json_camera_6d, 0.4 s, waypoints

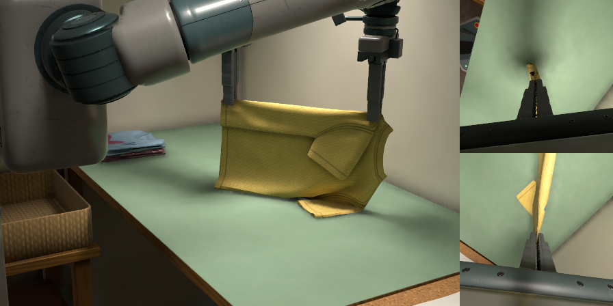R 297 -79 1434, -1 96 29, 46 -25 85, 4. L 1 -124 1584, 0 96 29, 47 -25 85, 3. Base. Camera 1332, 0 -96 -29
{"right": {"position": [0.297, -0.079, 1.434], "rotation": [-0.886, -0.140, 0.443, 0.465, -0.255, 0.848], "gripper": 0.004}, "left": {"position": [0.001, -0.124, 1.584], "rotation": [-0.885, -0.135, 0.445, 0.465, -0.253, 0.848], "gripper": 0.003}, "base": [0.000, 0.000, 0.000]}

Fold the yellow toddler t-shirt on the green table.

{"right": {"position": [0.312, -0.062, 1.465], "rotation": [-0.883, -0.137, 0.449, 0.469, -0.249, 0.847], "gripper": 0.001}, "left": {"position": [0.016, -0.107, 1.616], "rotation": [-0.883, -0.145, 0.447, 0.470, -0.257, 0.844], "gripper": 0.000}, "base": [0.000, 0.000, 0.000]}
